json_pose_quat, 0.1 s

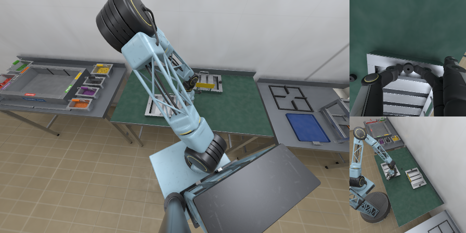R 478 -165 63, 0 1 -100, -92 40 1, 25, tips 0 -24 175, 30 101 175, 0 25 178, -30 99 175. Base. Camera 1 174 837, 46 -23 -86, -44 -90 0
{"arm": {"position": [0.478, -0.165, 0.063], "rotation": [0.000, -0.547, 0.837, 0.004], "gripper": 0.025, "thumb": [0.000, -0.024, 0.175], "index": [0.030, 0.101, 0.175], "middle": [0.000, 0.025, 0.178], "ring": [-0.030, 0.099, 0.175]}, "base": [0.000, 0.000, 0.000]}

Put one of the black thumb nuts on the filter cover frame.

{"arm": {"position": [0.478, -0.165, 0.062], "rotation": [0.003, -0.702, 0.712, 0.003], "gripper": 0.038, "thumb": [0.000, -0.032, 0.175], "index": [0.030, 0.116, 0.164], "middle": [0.000, 0.030, 0.178], "ring": [-0.030, 0.114, 0.165]}}
